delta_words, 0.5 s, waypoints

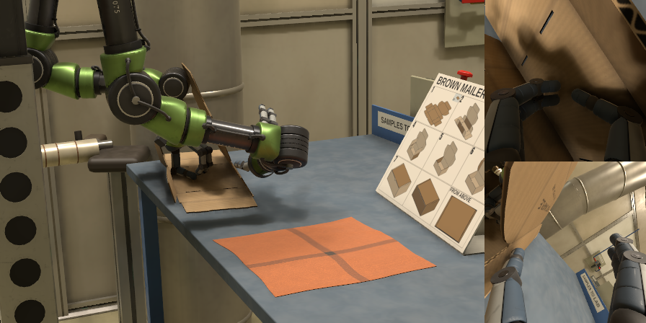R 8 415 1849, -20 -15 97, 48 -88 -4, 126, tips 0 -74 146, 12 74 146, -12 74 147. L -126 523 1923, 44 84 -31, -69 54 49, 14, tips 0 17 130, 12 -14 130, -12 -14 131. Base. Camera 536, -1 25 97, 100 4 0

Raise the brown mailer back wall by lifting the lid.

R left 13 down 7 tipnear 1 cw 1t500493497i500499501m500500500 L left 1 down 8 away 1 tipaway 0 open 13t500513506i500499500m500499500 B500500500
